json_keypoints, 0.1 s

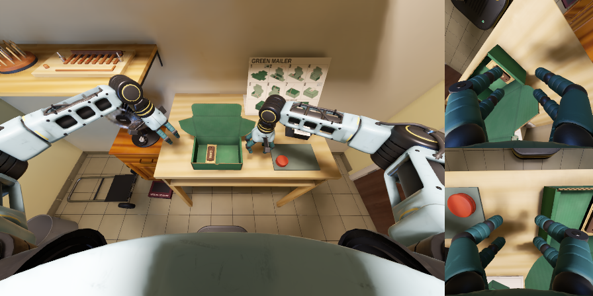R 464 -152 981, 1 0 -100, 1 100 0, 44, tips 19 -30 131, 19 30 131, -19 30 131, -19 -29 131. L 483 213 1047, 2 -25 -97, 71 68 -16, 44, tips 19 30 131, 19 -30 131, -19 -30 131, -19 31 131. Base. Head 0 58. Camera 124 0 1524, 53 0 -85, 0 -100 0
{"right": {"points": [463.3, -152.0, 1101.3, 464.0, -183.4, 981.2, 464.5, -119.7, 981.4], "thumb": [18.8, -30.0, 131.3], "index": [18.6, 30.0, 131.2], "middle": [-18.6, 30.1, 131.2], "ring": [-18.6, -29.4, 130.8]}, "left": {"points": [480.2, 242.1, 1162.9, 505.6, 234.5, 1041.5, 459.7, 190.7, 1051.7], "thumb": [18.6, 30.2, 130.8], "index": [18.6, -30.3, 131.1], "middle": [-18.6, -30.5, 131.3], "ring": [-18.6, 30.6, 131.0]}, "base": [0.0, 0.0, 0.000], "head": [0.001, 1.011]}

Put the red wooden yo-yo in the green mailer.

{"right": {"points": [456.3, -230.2, 1091.2, 456.0, -262.5, 971.3, 456.5, -198.9, 971.1], "index": [18.6, 29.6, 131.1], "middle": [-18.6, 30.5, 131.2], "ring": [-18.6, -30.1, 130.3]}, "left": {"points": [480.3, 241.9, 1162.9, 505.8, 234.7, 1041.5, 459.6, 190.6, 1051.7], "thumb": [18.6, 30.3, 130.8], "index": [18.6, -30.2, 131.2], "middle": [-18.6, -30.4, 131.4], "ring": [-18.6, 30.9, 131.4]}}
